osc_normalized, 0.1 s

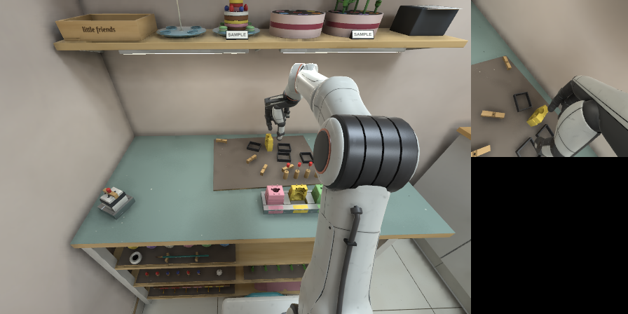R 744 -43 136, -4 -9 -99, 96 27 -7, 41, tips 22 23 177, 22 110 178, 9 62 105, -14 57 94, -31 55 84. Base. Camera 26 153 621, 75 -3 -66, -3 -100 0

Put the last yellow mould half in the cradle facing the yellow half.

[0.071, 0.008, -0.027, -0.025, -0.004, -0.078, 0.40, 0.000, 0.000, 0.000, 0.000, 0.000, 0.000, 0.000, 0.000, 0.000, 0.000, 0.000, 0.000, 0.000, 0.000, 0.000, 0.000, 0.000, 0.000]
